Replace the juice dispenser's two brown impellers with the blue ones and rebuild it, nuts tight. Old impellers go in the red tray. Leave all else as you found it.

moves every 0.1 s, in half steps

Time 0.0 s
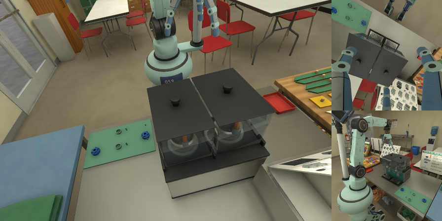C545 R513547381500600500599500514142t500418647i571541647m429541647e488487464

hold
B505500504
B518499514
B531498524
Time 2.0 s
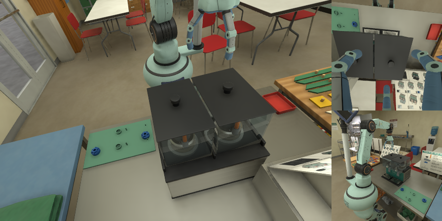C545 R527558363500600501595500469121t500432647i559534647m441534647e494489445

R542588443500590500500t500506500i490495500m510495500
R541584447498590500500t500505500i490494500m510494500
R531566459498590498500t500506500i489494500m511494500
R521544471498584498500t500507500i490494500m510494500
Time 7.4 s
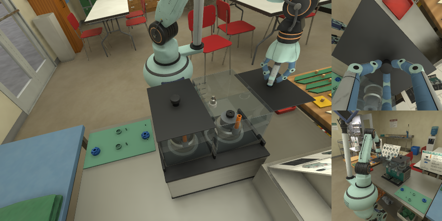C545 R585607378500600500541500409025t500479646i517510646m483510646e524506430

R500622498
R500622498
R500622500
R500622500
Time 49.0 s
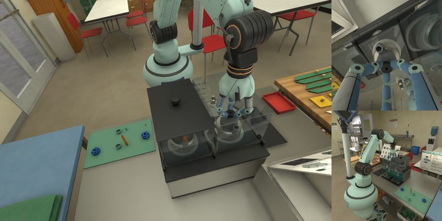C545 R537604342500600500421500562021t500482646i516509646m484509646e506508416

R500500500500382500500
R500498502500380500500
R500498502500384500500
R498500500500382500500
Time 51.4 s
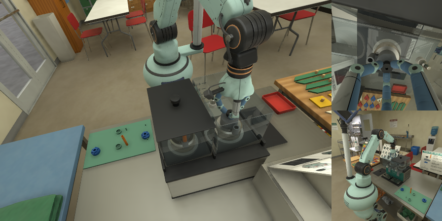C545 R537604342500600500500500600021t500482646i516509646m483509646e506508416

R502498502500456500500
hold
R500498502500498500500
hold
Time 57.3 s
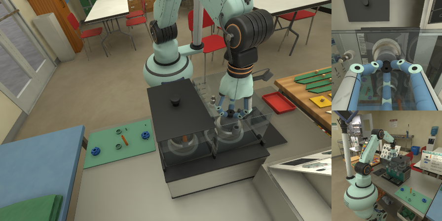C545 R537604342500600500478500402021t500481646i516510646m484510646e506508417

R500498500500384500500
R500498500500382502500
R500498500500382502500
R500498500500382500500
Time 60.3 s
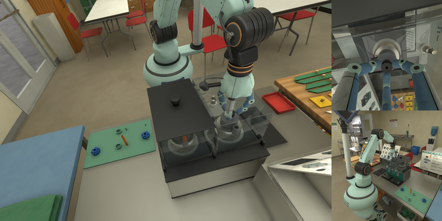C545 R537603342500600499557501582030t500476646i519512646m480511646e506507417

R500500500502616500500i502501500
R500500500502618500500t500499500i502501500
R500500500500616500500
R500500500500616500500
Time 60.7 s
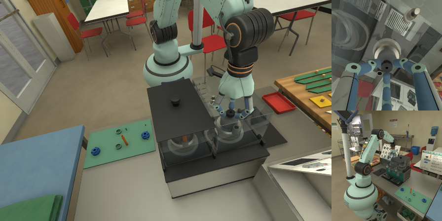C545 R537603342500600500600500507034t500475646i521513646m478512646e506508417

R500500500500614498500
R500502500500616498500
R500500500500616500500
R500500500500616500500
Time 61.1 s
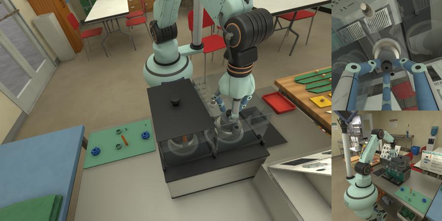C545 R537603342500600500577500436034t500475646i522513646m478512646e506508417

R500500500500618500500
R500500500500616498500
R500500500500616498500
R500500500500616500500
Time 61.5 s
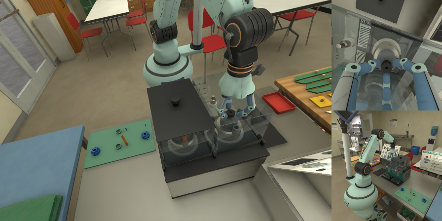C545 R537603342500600500489500401034t500475646i522513646m478512646e506508417

R500500500500608500500
R500500500500566498500
R500500500500524500500
hold
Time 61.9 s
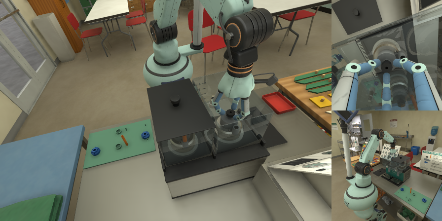C545 R537603342500600500440500420034t500475646i522513646m478512646e506508417

R500500500
hold
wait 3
R500502500
hold
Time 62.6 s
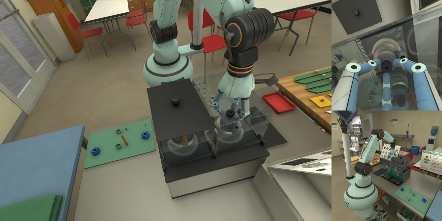C545 R537603342500600500440500420034t500475646i522513646m478512646e506508417

hold
hold
Rt500505500i496498500m503498500
hold
Rt500505500i496498500m503498500
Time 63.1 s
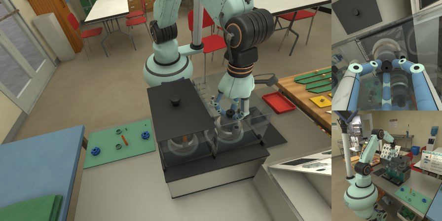C545 R537603342500600500441500420027t500479646i519511646m481511646e506508417

Rt500505500i496497500m504498500
Rt500500501i496497500
Rt500499500i501500500m504498501
Rt500506498i494496497m505497498
Rt500512495i488493494m510494494
Ri488493494m510494494
hold
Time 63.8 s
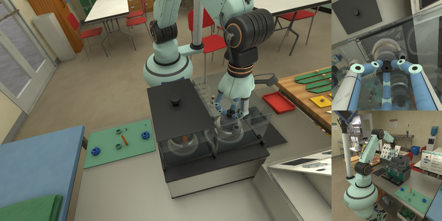C545 R537604342500600500441500420022t500481647i516510646m484509646e506508417

R500498500500474500500
R500498500500426500500
R500500500500394500500i490492495
R498498500500384500500i489491494m511494494
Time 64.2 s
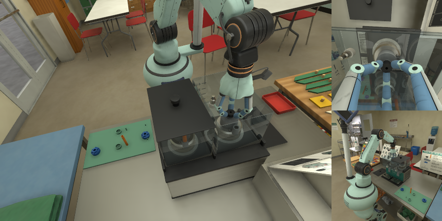C545 R537604342500600500484500401022t500481647i516511646m483509646e506508417

R498498500500384500500t500511495i488490493m512493493
R500500500500384500500t500513494i486489492m514492492
R500498500500382502500i485489491
R500498500500384502500
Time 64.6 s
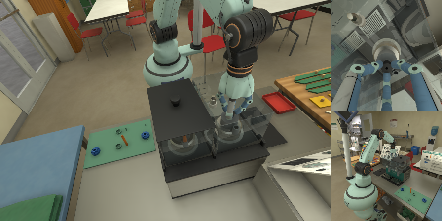C545 R537603342500600500566500425021t500482647i516510646m484509646e506508417

R500498500500382500500m514491492
R498498500500382500500
R498498500500384500500
R500498500500384500500
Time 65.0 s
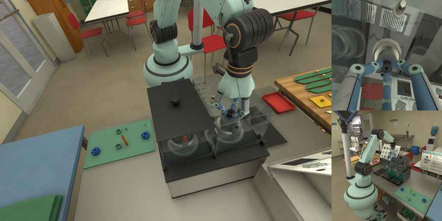C545 R537603342500600500600500505021t500482647i516510646m484509646e506508417

R500498500498384500500
R500500500498384502500
R500500500500382502500
R500500500500382502500
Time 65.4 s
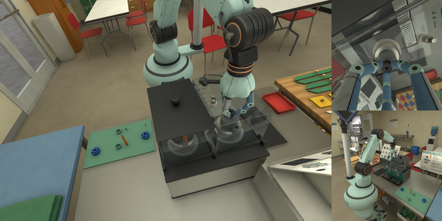C545 R537603342500600500560500580021t500482647i516510646m484509646e506508417

R500500500500382500500
R500500500500384500500
R500500500500410500500
R500500500500458500500
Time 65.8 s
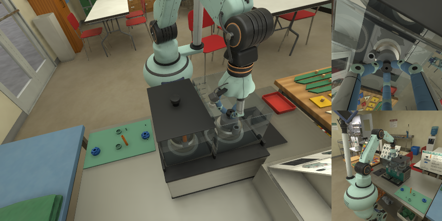C545 R537603342500600500484500599021t500482647i516510646m484509646e506508417

hold
Rt500511495i488490494m510492494
R500500500500500500500t500510496i491491495m508493496
hold
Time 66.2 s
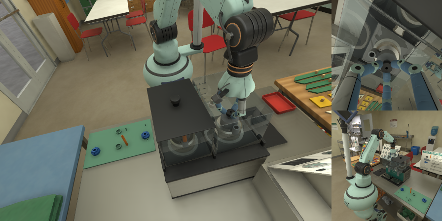C545 R537603342500600500479500598022t500481647i517510646m484509646e506508417

hold
R500498500m508493495
R500496500
R500492500
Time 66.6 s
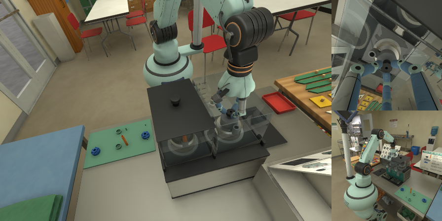C545 R537603342500600500479500598022t500481647i517509646m484509646e506508417

R500490500
R500492500
R500492500
R500494500
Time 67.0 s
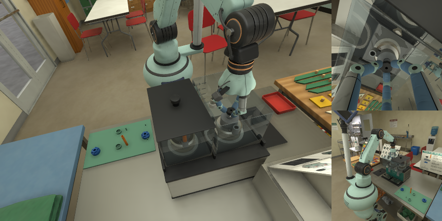C545 R537601342500600500479500598022t500481647i517509646m484509646e506507417

hold
R500498500
hold
hold
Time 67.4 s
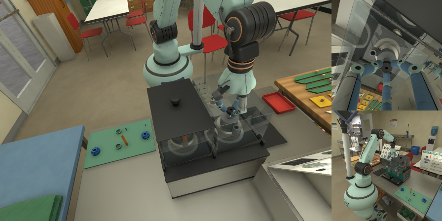C545 R537600342500600500479500598022t500481647i517509646m484509646e505507418

R501474504500518500500
R502446510500538500500t500511495i490492495m507492496
R510426531500552500500
R521426557500560500500t500512494i488492494m509492495
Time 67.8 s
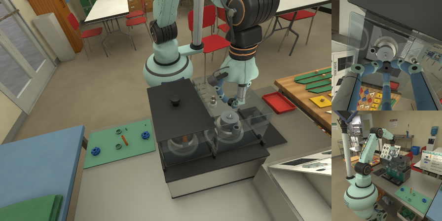C545 R538590345500600500503500600022t500481647i517509646m483509646e504503422

R531442586500562500500t500513494i487491493m511491494
R539462606502562500500t500514493i486489492m513490493
R543482616502562500500
R543494618502562500500
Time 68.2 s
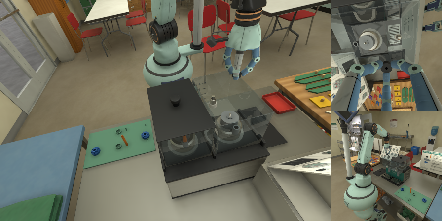C545 R546581366500600499549501587021t500481647i516510646m484508646e502493438

R544500620502564500500
R543504618502562500500
R539514606502562500500
R534528591502562500500
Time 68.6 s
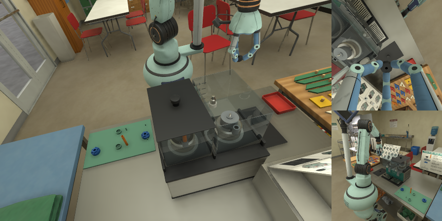C545 R556582392500600499584501555021t500481647i516509646m484508646e498488450

R529560576502562498500
R525592566502562498500
R521610557502562498500
R519616547502562498500
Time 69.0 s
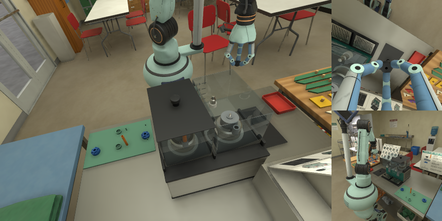C545 R561599407500600499599500511021t500481647i516509646m484508646e502489450

R516622542502564498500
R515622538502562498500
R515622536502562498500
R513622534500562498500
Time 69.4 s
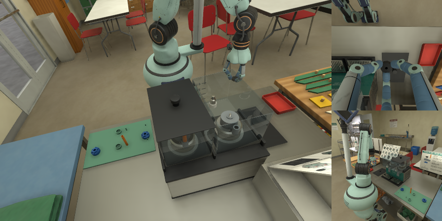C545 R565626415500600500593500464021t500481647i516509646m484508646e516496443

R512624532500564500500
R512622532500562498500
R512622530500562498500
R512618528500560498500i487488492m512491493
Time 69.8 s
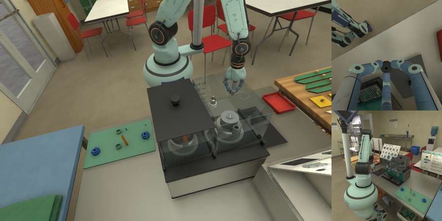C545 R567653423499600500566500425021t500481647i516509646m484508646e535510435

R508600519500550498500
R504578509500538498500
R503554504500522498500
R500530500
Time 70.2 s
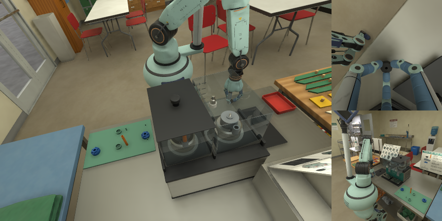C545 R568671426499600500542500409021t500481647i516509646m484508646e546524430

R500514498t500513494i489490494m509492495
Rt500511495i492492495m506494496
Rt500512494i490491494m508492495
Rt500513494i488490493m510491494
Rt500511496i491492495m508493496
Rt500504499i497497499m503498499
Rt500499500i501501500m499501500
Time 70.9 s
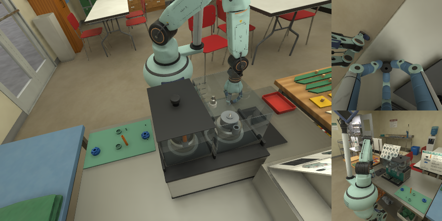C545 R568672425500600500541500409022t500480647i516509646m483508646e546525430

Rt500497500i503502500m497502500
R500500500t500495500i504502500m496502500
R500480500t500483499i516509500m484509500
R500452498t500477500i520512501m481512501
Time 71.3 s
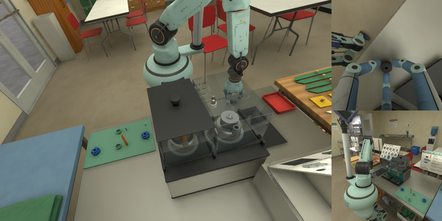C545 R568671425500600500541500409037t500472647i523513646m477512646e546524430

R497426493t500483500
R493408485i508505500
R489396476
R488386470
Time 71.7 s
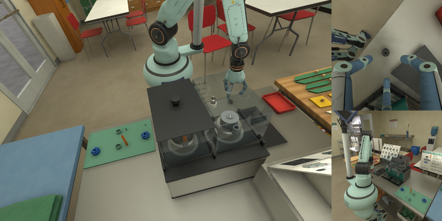C545 R567651422500600499541499409072t500456647i538522647m462522647e533509435

R486384468
R485382466
R487382466
R489382465
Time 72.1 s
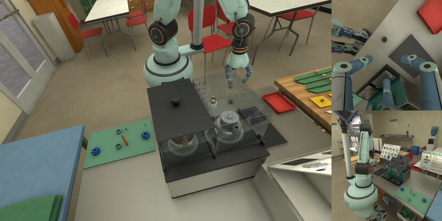C545 R564625415501600499542499409072t500455647i538522647m462522647e515495443

R487384466
R487382466
R487382466
R487386464
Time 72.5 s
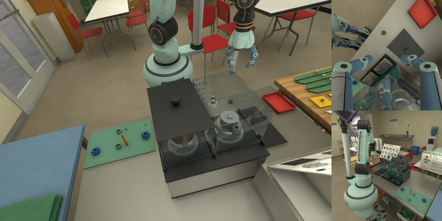C545 R561600408501600500542499409072t500455647i538522647m462522647e502489451

R484404458
R482430449
R475458425
R465486405
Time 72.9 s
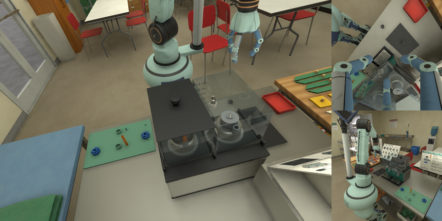C545 R557584396501600500542500409072t500455647i538522647m462522647e498488451

R461498392
R459500386
R457500384
R457500382
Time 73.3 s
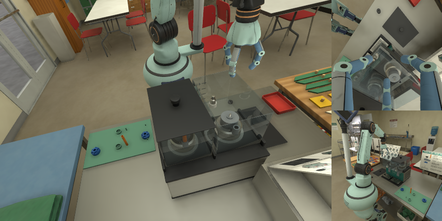C545 R548583372501600500542500409072t500455647i538522647m462522647e501492440

R457502384
R458504388
R465510405
R473524424
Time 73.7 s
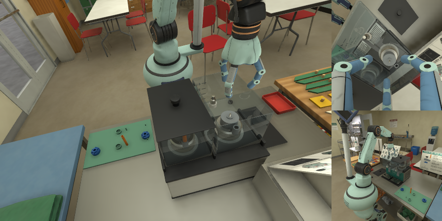C545 R539584348500600501542500409072t500455647i538522647m462522647e504501425

R485554456
R494580481
R499588494
R502582498
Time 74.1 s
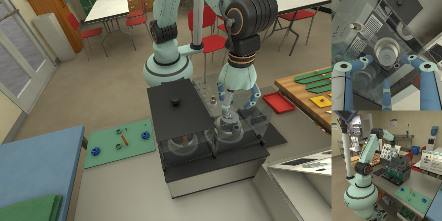C545 R537599342500600500542500409072t500455647i538522647m462522647e505507418

R500566500
R500546502
R500522500
R500508500
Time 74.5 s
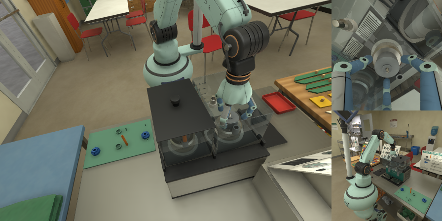C545 R537609342500600500542500409072t500455647i538522647m462522647e506509415

hold
hold
Rt500505500i496497500m504497500
hold
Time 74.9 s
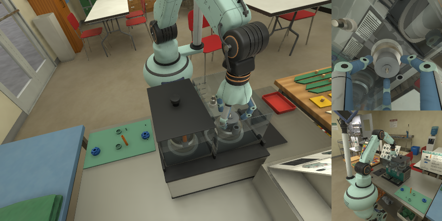C545 R537610342500600499542499409068t500458647i536521647m464521647e506509415

Rt500505500i496497500m504497500
Rt500505500i495498500m504498500
Rt500505500i495498500m505498500
Rt500505500i495498500m505498500
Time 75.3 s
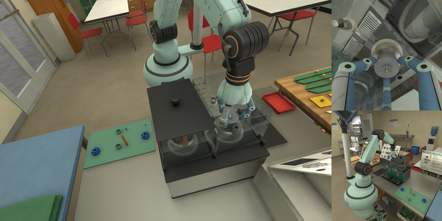C545 R537610342500600499542499409056t500464647i531518647m469518647e506509415

Rt500505500i495497500m504498500
Rt500503499i497498499m503498499
Rt500508497i489493496m511494496
Rt500514495i482489493m518490493
R500496500t500516495i480488492m520489492
R500476500m519489493
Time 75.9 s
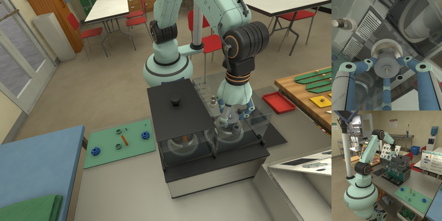C545 R537609342500600499542499409052t500466646i530517646m471517646e506509415

R500452502i480489492
R500430502
R501414504
R504398511
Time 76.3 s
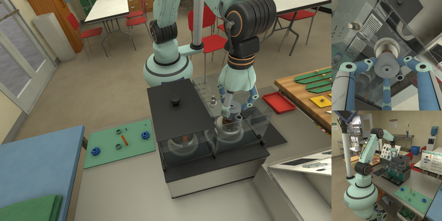C545 R537598342500600499542499409052t500467646i530517646m471517646e505505419

R513394526
R526418550
R538450572
R550474590
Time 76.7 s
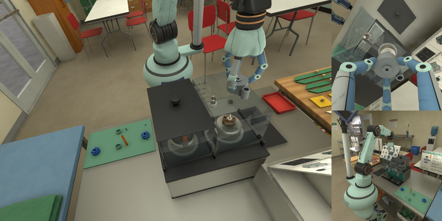C545 R543577352500600499542499409052t500467646i530517646m471517646e503498429

R557488605
R558496611502500500500
R558500611
R557506605
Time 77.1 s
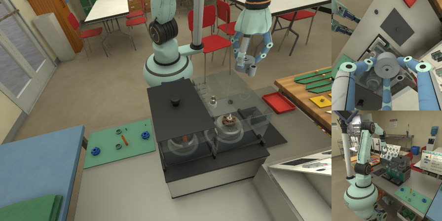C545 R555576376500600499542499409052t500467646i530517646m471517646e502492443

R554516598
R550546590
R547574583
R541592576
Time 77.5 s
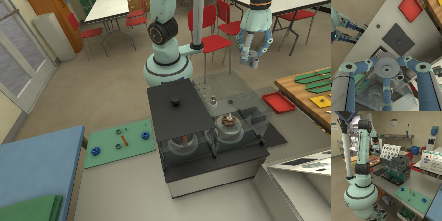C545 R566585396500600499542499409052t500467646i530517646m471517646e504490448

R538600568
R537604566
R535606563
R534608561
